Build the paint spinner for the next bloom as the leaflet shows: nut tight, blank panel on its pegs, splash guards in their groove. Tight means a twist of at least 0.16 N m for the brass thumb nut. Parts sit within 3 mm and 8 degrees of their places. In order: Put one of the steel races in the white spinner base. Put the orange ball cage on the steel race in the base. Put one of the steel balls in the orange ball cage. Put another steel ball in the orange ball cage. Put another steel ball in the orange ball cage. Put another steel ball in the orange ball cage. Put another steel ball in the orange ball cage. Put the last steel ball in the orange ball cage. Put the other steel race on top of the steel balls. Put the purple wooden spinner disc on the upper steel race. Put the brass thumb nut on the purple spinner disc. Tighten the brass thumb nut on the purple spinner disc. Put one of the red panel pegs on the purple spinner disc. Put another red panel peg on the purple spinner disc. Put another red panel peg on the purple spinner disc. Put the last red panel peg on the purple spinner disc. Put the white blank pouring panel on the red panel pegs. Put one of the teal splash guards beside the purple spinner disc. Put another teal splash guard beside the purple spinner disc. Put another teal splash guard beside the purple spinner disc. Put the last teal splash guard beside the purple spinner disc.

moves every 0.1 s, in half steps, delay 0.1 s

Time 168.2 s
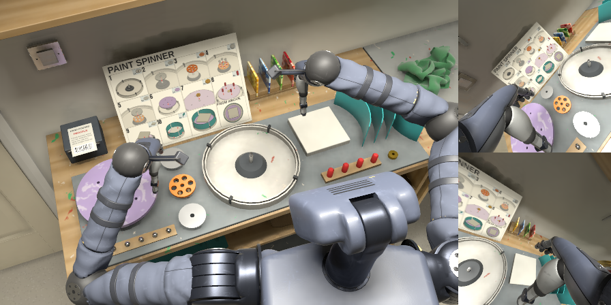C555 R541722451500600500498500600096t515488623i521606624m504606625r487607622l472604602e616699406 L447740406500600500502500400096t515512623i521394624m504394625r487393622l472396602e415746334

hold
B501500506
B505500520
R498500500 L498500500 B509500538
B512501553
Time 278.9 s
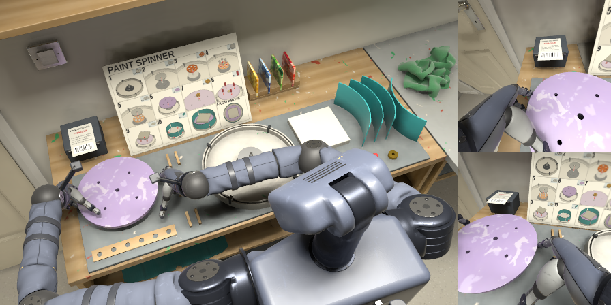C555 R442788415451586484486510598096t516476618i518609623m504631619r491533567l480534562e548741413 L387786410541590513570477433096t516524618i522392623m504377622r487434622l481466562e404722310

R492496492i507491504 L513500505i503504501r502509496
R492490490i507491503e497488503 L513494505i500507502
R492482490 L513484505i496506502
R492464490i507493503 L513466505i494506502r500506498
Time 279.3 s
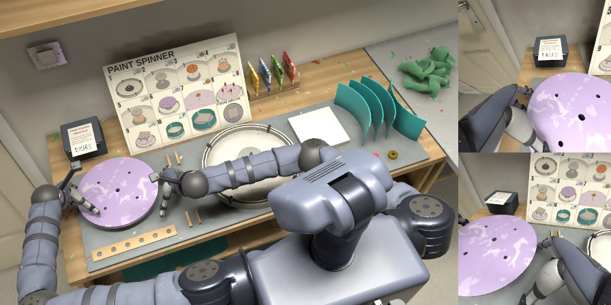C555 R442788415451586484487510599096t516476618i519606624m504631619r491533567l480534562e548740414 L387786410541590512570477433096t516524618i524393624m504377622r488437620l481466562e404722310

R492448490 L515450506i493506502r499503500
R500432492 L521436507i494506502r499500501
R512428494 L531432509i498506502r499498502
R536438502i507493503e538474531 L556442517i503506502r501498502
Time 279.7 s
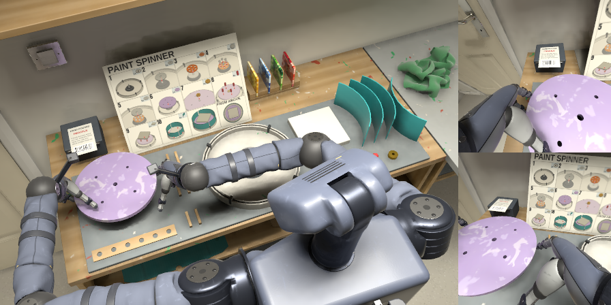C555 R444775415451586484486510599096t516476618i519605624m504631619r491533567l480534562e550734417 L389773411541590512570477433096t516524618i515395624m504377622r485434622l481466562e403719309

R561458510e562478541 L581460523i508505502r504500501
R578476516 L597478527i508504502r504504500
R583488515i508499501 L603490526i508503501r504508497
R583494515i508505499 L605496526i508503501r503511496
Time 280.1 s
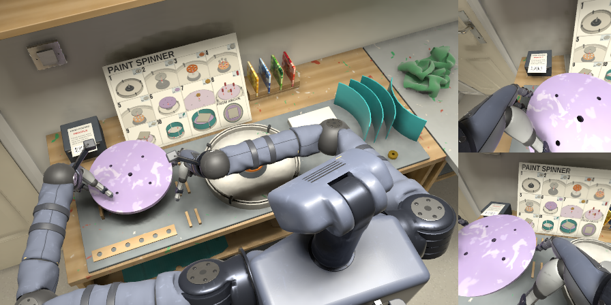C555 R458770419451586484487510599096t516476618i519601626m504631619r491533567l480534562e560732423 L403768414541591513571477433096t516524618i521395624m504377622r488431624l481466562e403719310

R581496515i509509497e587502524 L605498526i507503501
R581496515i509507497e590496521 L605498526i506501500
R583496515i509503499e592492517 L605500524i504498499r501508498
R583496515i508495503 L605500524i501496499
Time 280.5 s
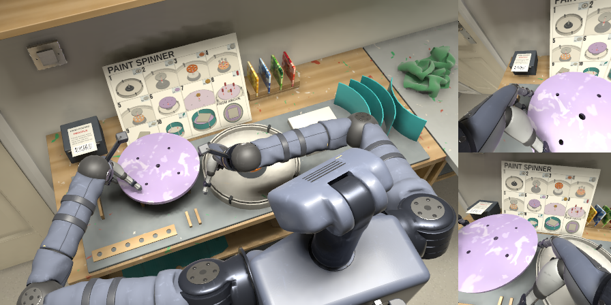C555 R476770424451586484487511599096t516476618i519613621m504631619r491533567l480534562e579733428 L422768419541590513571477433096t516524618i524395624m504377622r490436621l481466562e403721315

R583496515i508492504 L605500524i499494498r501506498
R583496515 L603498524i496494497e509518560
R583498513 L603498524i494497498
R583496513e597486488 L603496526i497502501
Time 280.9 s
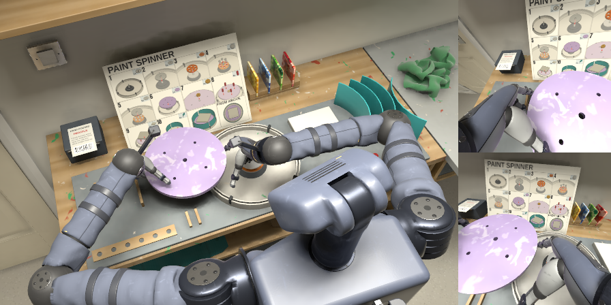C555 R495770429451586484487511599096t516476618i519610622m504631619r491533567l480534562e599732430 L441768424541590512571477433096t516524618i521389622m504377622r490436621l481466562e404726326

R581496515e599484482 L603498526i501506502
R581496515e598482476 L603498526i502506503
R581498513e600486468 L603498524i502503501
R581496513e593482462 L603496524i501504502
